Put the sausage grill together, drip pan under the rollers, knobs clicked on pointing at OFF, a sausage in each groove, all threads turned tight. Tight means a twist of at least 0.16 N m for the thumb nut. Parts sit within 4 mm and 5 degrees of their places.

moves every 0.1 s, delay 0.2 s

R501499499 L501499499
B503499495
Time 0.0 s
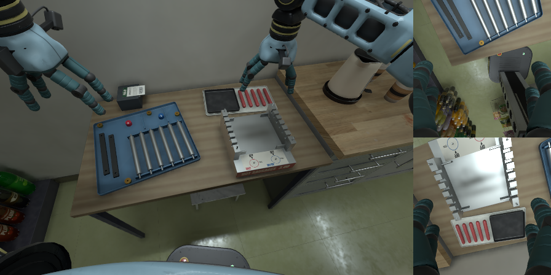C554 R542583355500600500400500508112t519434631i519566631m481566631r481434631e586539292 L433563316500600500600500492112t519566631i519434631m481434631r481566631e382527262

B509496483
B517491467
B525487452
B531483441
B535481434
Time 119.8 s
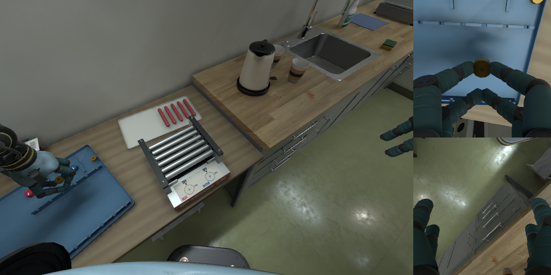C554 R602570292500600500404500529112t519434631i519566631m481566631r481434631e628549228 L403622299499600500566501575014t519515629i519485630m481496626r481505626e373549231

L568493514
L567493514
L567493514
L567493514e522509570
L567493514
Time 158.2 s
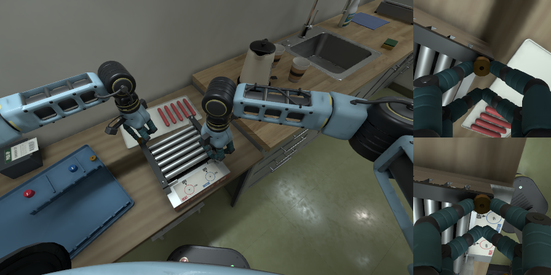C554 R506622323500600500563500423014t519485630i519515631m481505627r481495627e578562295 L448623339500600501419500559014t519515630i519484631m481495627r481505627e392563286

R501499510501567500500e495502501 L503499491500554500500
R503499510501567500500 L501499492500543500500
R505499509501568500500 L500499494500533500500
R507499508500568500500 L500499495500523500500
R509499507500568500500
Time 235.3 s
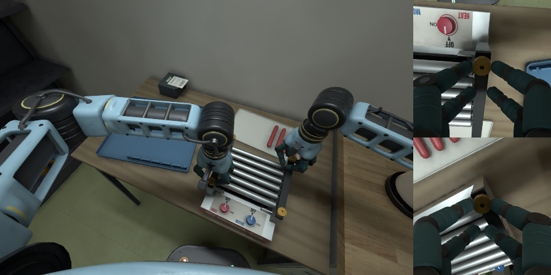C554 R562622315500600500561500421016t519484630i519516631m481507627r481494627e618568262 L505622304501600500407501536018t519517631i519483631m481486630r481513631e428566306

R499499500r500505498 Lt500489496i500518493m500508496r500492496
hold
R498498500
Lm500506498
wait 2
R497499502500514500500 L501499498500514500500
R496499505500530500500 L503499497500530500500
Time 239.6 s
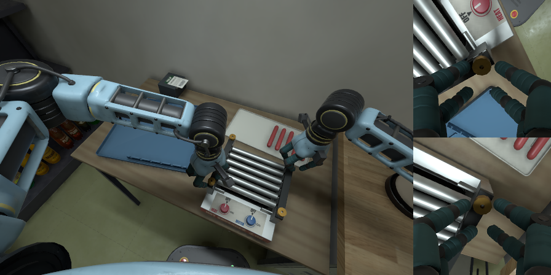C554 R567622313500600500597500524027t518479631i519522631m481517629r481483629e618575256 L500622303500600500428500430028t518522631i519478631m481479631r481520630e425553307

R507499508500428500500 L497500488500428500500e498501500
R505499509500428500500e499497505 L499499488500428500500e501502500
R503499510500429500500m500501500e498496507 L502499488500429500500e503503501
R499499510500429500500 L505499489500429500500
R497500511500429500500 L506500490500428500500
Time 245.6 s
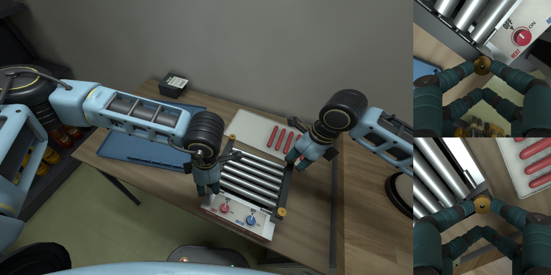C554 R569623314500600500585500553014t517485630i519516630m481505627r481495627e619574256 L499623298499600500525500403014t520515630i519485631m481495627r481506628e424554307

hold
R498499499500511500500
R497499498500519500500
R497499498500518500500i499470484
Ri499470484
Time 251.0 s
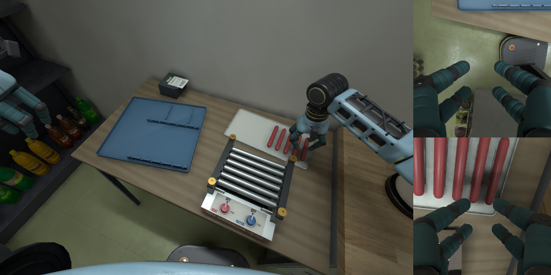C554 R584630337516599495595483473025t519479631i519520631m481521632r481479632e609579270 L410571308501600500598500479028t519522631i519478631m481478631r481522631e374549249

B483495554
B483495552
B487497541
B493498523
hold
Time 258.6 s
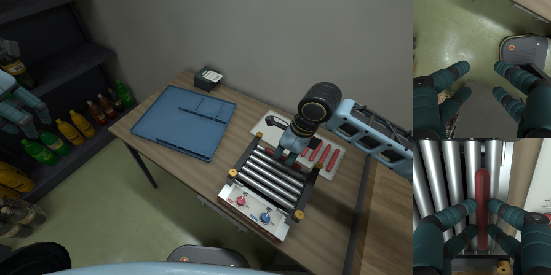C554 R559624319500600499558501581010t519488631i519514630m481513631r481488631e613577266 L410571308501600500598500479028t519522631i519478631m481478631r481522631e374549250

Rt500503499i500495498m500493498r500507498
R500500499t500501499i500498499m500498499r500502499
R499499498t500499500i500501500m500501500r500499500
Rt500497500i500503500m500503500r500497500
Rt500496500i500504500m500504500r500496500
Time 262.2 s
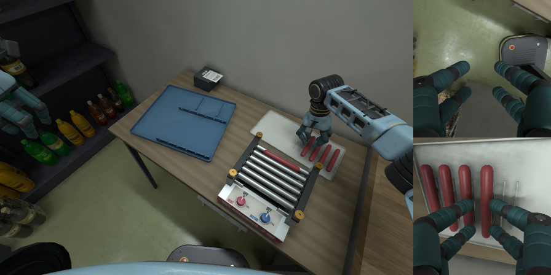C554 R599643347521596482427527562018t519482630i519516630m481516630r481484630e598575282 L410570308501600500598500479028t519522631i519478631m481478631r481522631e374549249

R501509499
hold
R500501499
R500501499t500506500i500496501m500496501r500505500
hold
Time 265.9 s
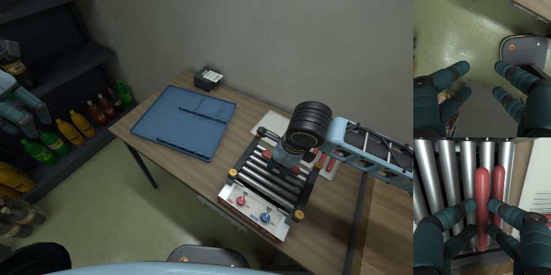C554 R555621313512598517558479579010t519487631i519513631m481513631r481486631e613577265 L410571308501600500598500479028t519522631i519478631m481478631r481522631e374549250

R500504499500499500500
R500507498
R500510498500498500500
R500510498
R500509499
R501507500
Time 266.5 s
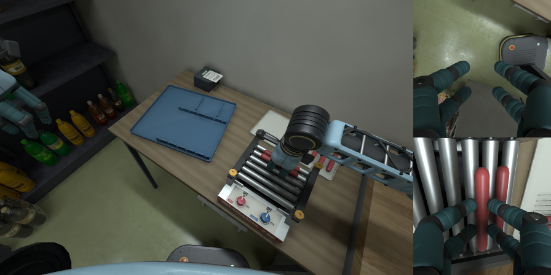C554 R555624313512598517557479580010t519487631i519513631m481513631r481486631e613578264 L410571308501600500598499479028t519522631i519478631m481478631r481522631e374549250

R501505500
Rt500505498i500492497m500493497r500507497
R500500498t500502499i500497499m500498499r500502499
Rt500499500i500501500m500501500r500499500
R499499498t500496500i500503500m500503500r500497500
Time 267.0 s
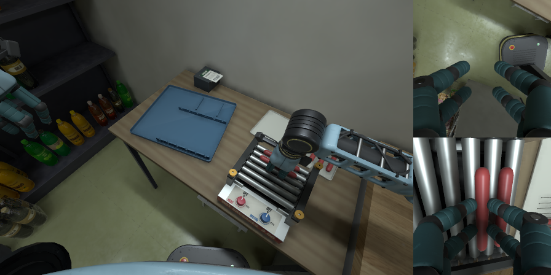C554 R555626313512598517556479580011t519487631i519514631m481514631r481486631e613579264 L410571308501600500598499479028t519522631i519478631m481478631r481522631e374549250

Rt500495500i500504500m500504500r500495500
hold
Rr500498500
R501500499m500501500
hold
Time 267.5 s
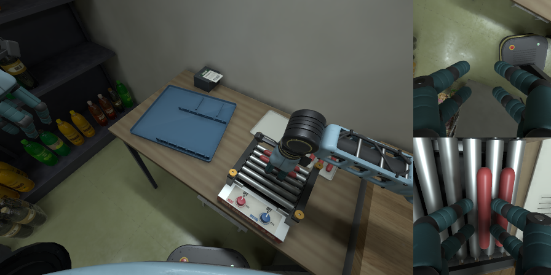C554 R554626313512598517556479580021t519482631i519518631m481518631r481481631e613579264 L410571308501600500598499479028t519522631i519478631m481478631r481522631e374549250

hold
R500493498
R501486498
R505481501500497501500
R511480505498492502500t500498500i500502500m500503500r500498500
R523483513495483503500
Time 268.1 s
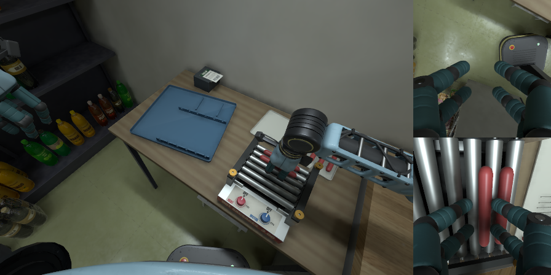C554 R555623312512598517556479580021t519481631i519518631m481518631r481481631e613578264 L410571308501600500598499479028t519522631i519478631m481478631r481522631e374549250

R536486520493475504500
R546488526490468504500
R551489528489464503500
R551496529488462502500
R550505529488461501500
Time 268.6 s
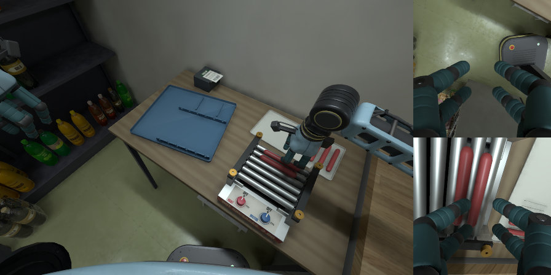C554 R567616320503600509528491596025t519479631i519520631m481521631r481480631e618571260 L410571308501600500598499479028t519522631i519478631m481478631r481522631e374549250

R548517528488461499500
R546527527488461497500
R544534525488461495500
R541538523489461494500
R537538521490463493500
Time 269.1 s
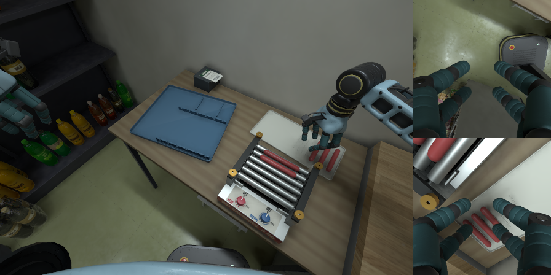C554 R589622332502600491470509595025t519479631i519520631m481521631r481480631e614571267 L410571308501600500598500479028t519522631i519478631m481478631r481522631e373549249

R533535519492466493500
R526527515494474493500
R518520510497481494500
R509511505499489496500
hold
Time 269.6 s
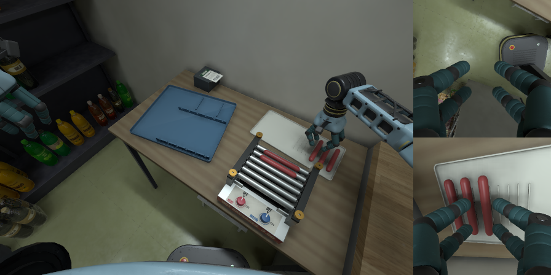C554 R604636341516597481431525568025t519479631i519520631m481521631r481480631e605573276 L410571308500600500598500479028t519522631i519478631m481478631r481522631e373549249

R501501500
hold
hold
R499505499t500501500m500499500r500501500e498500502
R499511498500500499500e497501502
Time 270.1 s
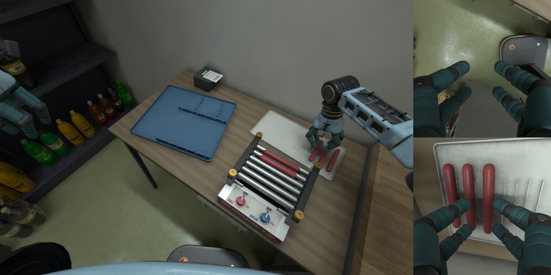C554 R606638342520596482427527563025t519479631i519520631m481521631r481480631e605574277 L410571308501600500598500479028t519522631i519478631m481478631r481522631e373549249

R499516498
R499518498
R500517499
R500515499
R500509499
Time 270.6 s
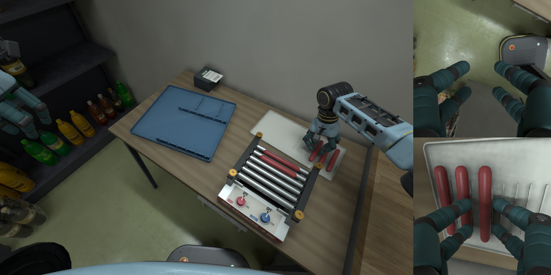C554 R605645342521596482427528563024t519480631i519520631m481520631r481480631e603575277 L410571308501600500598500479028t519522631i519478631m481478631r481522631e374549249

hold
Ri500501500
Rt500505500i500495500m500495500r500505500
hold
R501501499t500505500m500495500r500505500
Rt500505500i500495500m500495500r500505500
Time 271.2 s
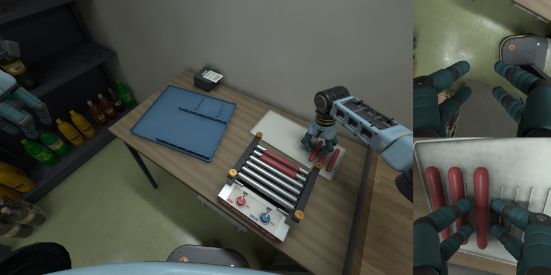C554 R605647342521596482427528563018t519483631i519517631m481517631r481482631e603576278 L410571308501600500598499479028t519522631i519478631m481478631r481522631e374549249

Rt499500500i500495500m500495500r500505500
Rt500502499i500498499m500498499r500502499
Rt500505498i500494497m500493497r500506497
Rt500507497i500493496m500492496r500508496
Rt500506498i500493497
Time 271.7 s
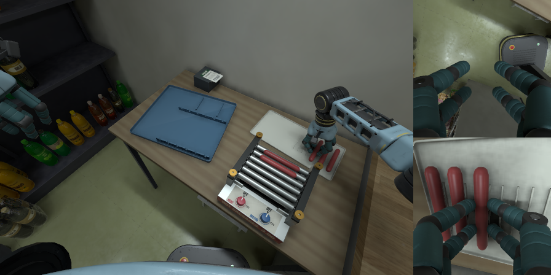C554 R605648342521596482427528563011t519486631i519513631m481513631r481486631e602576278 L410571308501600500598500479028t519522631i519478631m481478631r481522631e374549249

hold
Rr500507498
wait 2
R500491499
R499482498501501500500
R493471494502506502500
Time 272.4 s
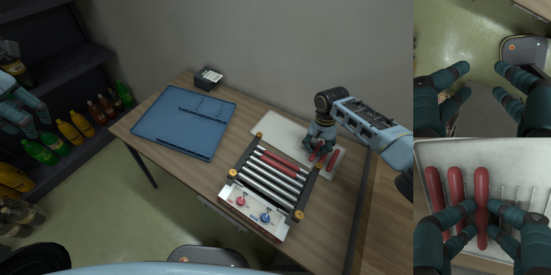C554 R605648342521596482427528563010t519487631i519513630m481513631r481487631e603576278 L410571308501600500598500479028t519522631i519478631m481478631r481522631e373549249

R485464489503513503500
R476459483505523505500
R468455478507530506500
R464453474509535507500e523489476
R462453473510536506500
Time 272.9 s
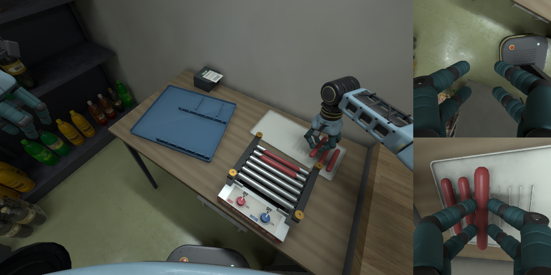C554 R599634338514598484439522576010t519487631i519513630m481513631r481487631e610573272 L410571308501600500598499479028t519522631i519478631m481478631r481522631e373549249

R460456472511537505500
R458461471511537504500
R454472468511537503500
R450484466511537502500
R448498465511537500500
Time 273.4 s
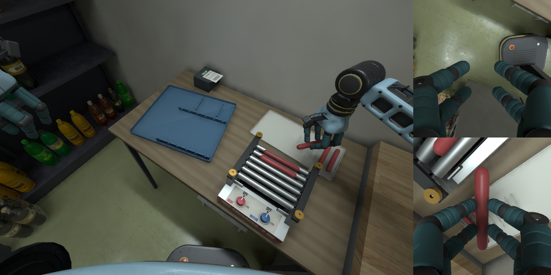C554 R582615327502600497487503599010t519487631i519513630m481513631r481487631e618569261 L410571308501600500598499479028t519522631i519478631m481478631r481522631e373549249

R447509465511536499500
R449517467511535498500
R453520470510532498500
R463517476508525498500e484518516
R475513483505518498500
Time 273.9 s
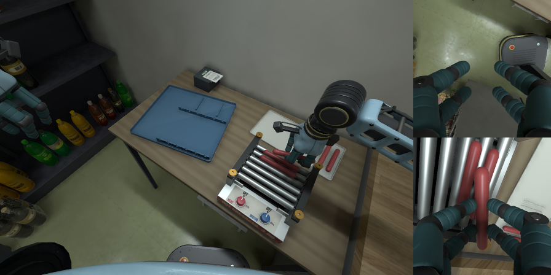C554 R560616313507599513540485590010t519487631i519513630m481513631r481487631e616574262 L410571308501600500598500479028t519522631i519478631m481478631r481522631e374549250

R487507490
R494503495501504500500
hold
hold
hold
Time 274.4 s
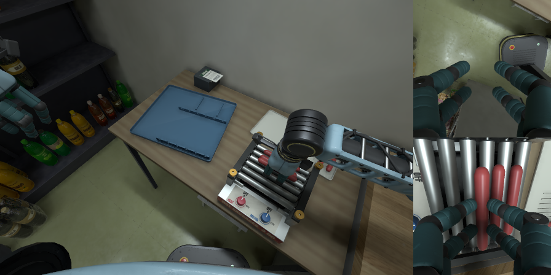C554 R551620308513598517557479579010t519487631i519513630m481513631r481487631e612578266 L410570308501600500598499479028t519522631i519478631m481478631r481522631e374549250

R501505499
R501510499
R501513499
R501512499
R501508499
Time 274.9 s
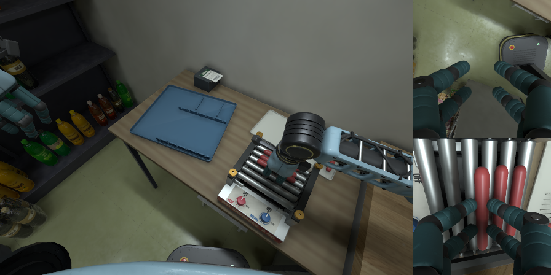C554 R551623308513598517557479579010t519487631i519513630m481513631r481487631e612579265 L410570308501600500598499479028t519522631i519478631m481478631r481522631e374549250

R501504499t500503499i500495498m500494498r500506498
R500500499t500501499i500498499m500498499r500502499
R500499498t500499500i500501500m500501500r500499500
Rt500497500i500503500m500503500r500497500
Rt500496500i500503500m500503500r500496500
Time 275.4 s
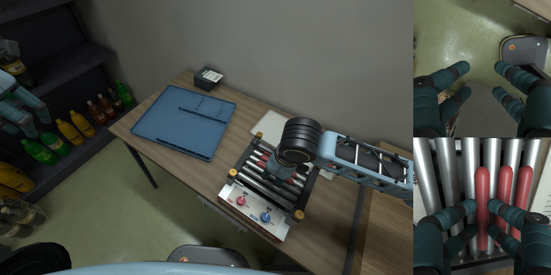C554 R551625308513598517557479579011t519486631i519514631m481514631r481486631e612579265 L410570308501600500598499479028t519522631i519478631m481478631r481522631e374549250

hold
hold
Ri500501500m500501500
hold
R500498499
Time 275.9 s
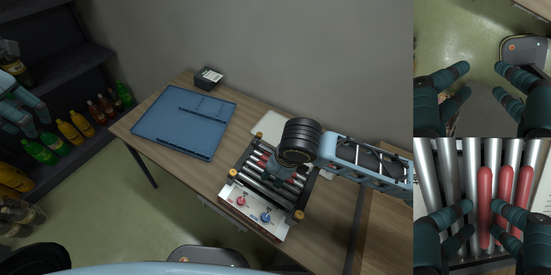C554 R551625307513598517557479579019t519482631i519517631m481517631r481482631e612579264 L410570308501600500598499479028t519522631i519478631m481478631r481522631e374549250

R500492498m500501500r500499500
R501485499500499501500t500499500i500501500
R507480502499495501500
R517479507497490502500t500497500i500503500m500503500r500498500
R533480514494481503500r500498500
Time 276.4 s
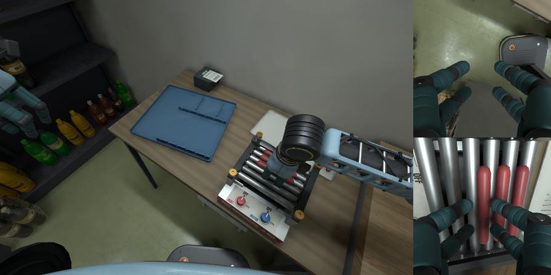C554 R551621308512598517556479580020t519482631i519518631m481518631r481481631e613578265 L410570308501600500598499479028t519522631i519478631m481478631r481522631e374549250

R546481521491473504500
R556483526490467504500
R560484529489464504500
R560490530489463502500
R558499528488462500500
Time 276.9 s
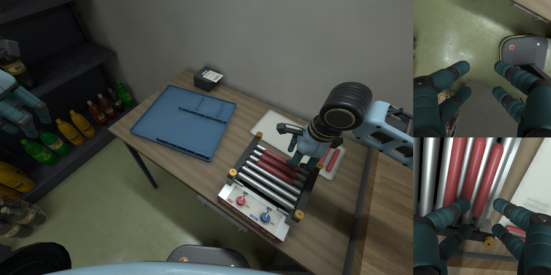C554 R570613317501600507521493598025t519479631i519521631m481521631r481480631e620568257 L410570308501600500598499479028t519522631i519478631m481478631r481522631e373549250

R554514527488462499500
R550529524488462497500
R547540523489462495500
R545545521489462494500
R542545521490464493500
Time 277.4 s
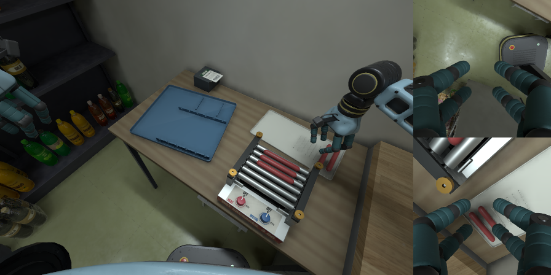C554 R594620328503599489465512593025t519479631i519521631m481521631r481479631e618569262 L410570308501600500598500479028t519522631i519478631m481478631r481522631e373549250

R539542519492466492500
R531534515494473493500
R522524510496480494500
R512513505498488496500
R505506502500494497500
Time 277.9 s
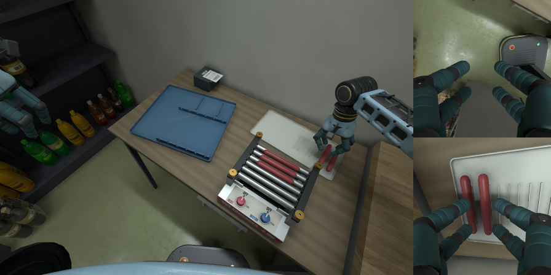C554 R610637336518597481429526566025t519479631i519521631m481521631r481479631e610573271 L410570308501600500598500479028t519522631i519478631m481478631r481522631e373549249

hold
hold
hold
hold
hold
R500505498t500501500i500497499m500497499r500504499
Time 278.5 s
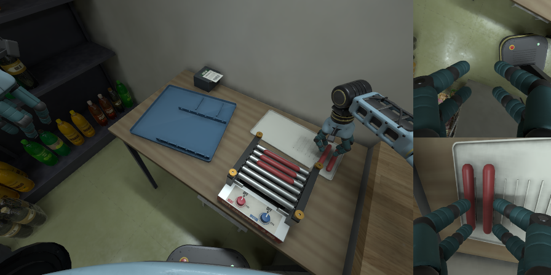C554 R611638337521596482427528562025t519479631i519521631m481521631r481479631e610573272 L410570308501600500598500479028t519522631i519478631m481478631r481522631e373549249

R499511498501501500500t500505499i500492498m500491498r500509498e499500500
R499517498t500501500i500498500m500497500r500503500
R500518498i500502501m500502501r500497501
R500517498t500498501r500495501
R500514498
R500509499
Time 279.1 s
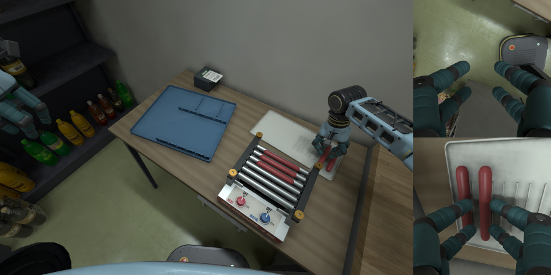C554 R611644337521596482427528563021t519481631i519518631m481518631r481482631e609575272 L410571308501600500598500479028t519522631i519478631m481478631r481522631e373549249

R500504499
hold
Rt500505500i500496500m500495500r500505500
hold
Rt500505500i500496500r500505500
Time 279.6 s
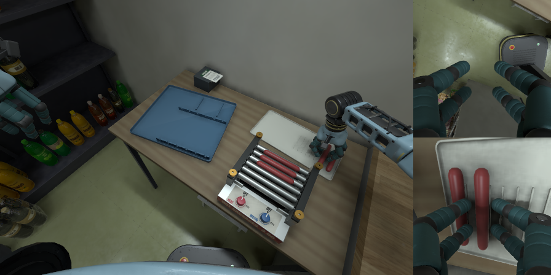C554 R611647337521596482427527563023t519480631i519519631m481519631r481480631e608576272 L410571308501600500598499479028t519522631i519478631m481478631r481522631e374549250

Rt500505500i500496500m500495500r500505500
Rt500505500i500496500m500499500r500505500
Rt500500499i500496501m500501500r500501500
Rt500503498i500496498m500494498r500504498
Rt500507497i500491496m500488496r500509496
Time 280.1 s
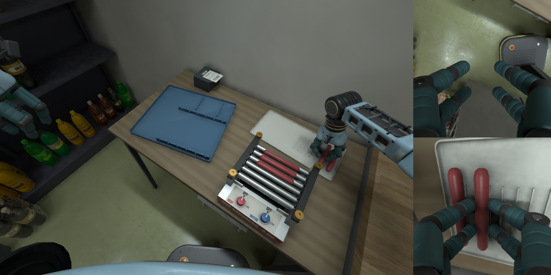C554 R611647336521596482427527563012t519486632i519514631m481515632r481486632e608576272 L410571308501600500598500479028t519522631i519478631m481478631r481522631e373549249

Rm500489496r500510496
Ri500491496
hold
hold
R500491499
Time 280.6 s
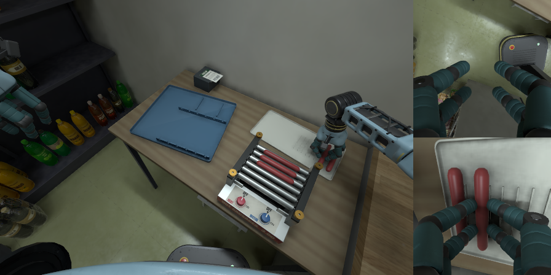C554 R611647336521596482427527563010t519487631i519513631m481513631r481487631e608576272 L410571308501600500598500479028t519522631i519478631m481478631r481522631e373549249

R499482499500501500500
R494469496502506501500
R488460492503512503500
R479452487505520505500
R473448484506526506500
